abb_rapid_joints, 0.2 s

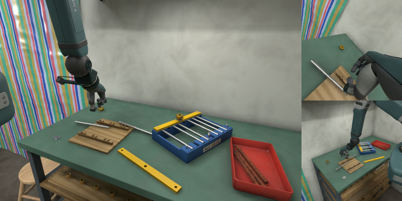R joints 8 51 118 -26 2, 562 -52 86, 1 2 -100, 99 -17 0, 7, tips 17 31 106, 18 63 107, 7 44 74. Torso joints 765. Base. Camera -112 -331 393, 93 8 -36, 9 -100 0
MoveAbsJ [7.9,50.9,118.3,-26.4,2.4], vmax, fine, tool0;
g_MoveTo 7.3;
Set_thumb [17.1,31.1,106.3];
Set_index [18.1,63.2,107.4];
Set_middle [6.6,43.6,73.6];
Set_torso [765.4];
Set_base [0.0,0.0,0.0];

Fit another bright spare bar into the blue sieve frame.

MoveAbsJ [6.0,56.7,115.6,-29.3,2.8], vmax, fine, tool0;
g_MoveTo 7.5;
Set_thumb [17.1,30.9,106.3];
Set_index [18.0,63.2,107.4];
Set_middle [6.6,43.6,73.7];
